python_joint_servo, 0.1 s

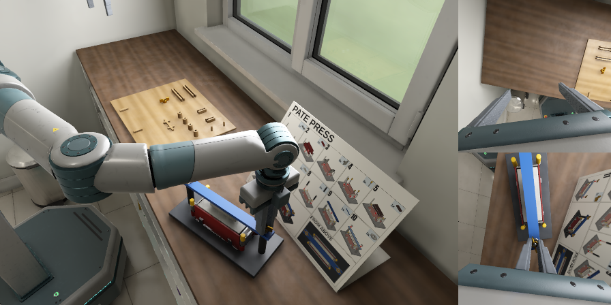R joints 58 95 -60 60 -86 90 69, 333 -885 130, 0 1 -100, 97 -23 0, 16. L joints 108 36 -93 80 103 -101 45, 676 257 292, 0 0 -100, 0 -100 0, 128. Torso joints 655. Base. Camera -72 -1119 795, 56 48 -68, 65 -76 0
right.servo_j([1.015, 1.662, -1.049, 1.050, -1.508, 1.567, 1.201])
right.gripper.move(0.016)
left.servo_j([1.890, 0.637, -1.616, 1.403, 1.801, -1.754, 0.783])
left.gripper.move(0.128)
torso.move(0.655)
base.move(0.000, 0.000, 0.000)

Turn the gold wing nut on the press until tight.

right.servo_j([1.024, 1.665, -1.059, 1.062, -1.517, 1.562, 1.873])
right.gripper.move(0.000)
